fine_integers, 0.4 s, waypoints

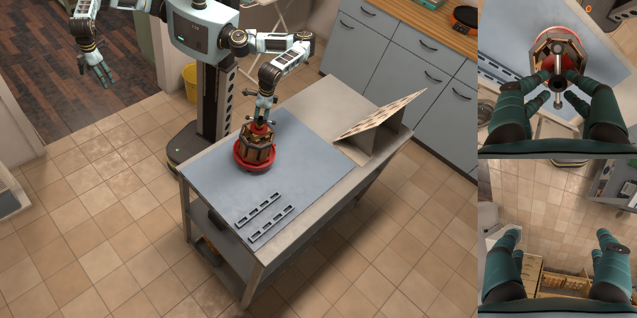R 553 -133 342, 0 0 -100, 0 100 0, 112, tips 19 -66 131, 19 66 131, -19 66 131, -19 -66 131. L 284 492 289, 1 0 -100, -93 -37 -1, 21, tips 19 19 131, 19 -19 131, -19 -19 131, -19 18 131. Base. Camera 1193 868 1285, -54 -27 -80, -54 83 9
55350,-13273,34154,-18,-31415,21,11170,1858,-6586,13115,1857,6569,13121,-1857,6569,13121,-1857,-6570,13121,28395,49192,28933,-25986,17576,-88,2108,1867,1855,13095,1857,-1872,13088,-1857,-1902,13068,-1857,1845,13073,0,0,0

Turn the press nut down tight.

55379,-13243,34147,-24,-31409,9,11170,1858,-6583,13116,1857,6567,13122,-1857,6567,13122,-1857,-6567,13122,32584,51922,29933,-28243,13608,-7,2107,1867,1838,13091,1857,-1868,13081,-1857,-1930,13086,-1857,1878,13079,13,16,2
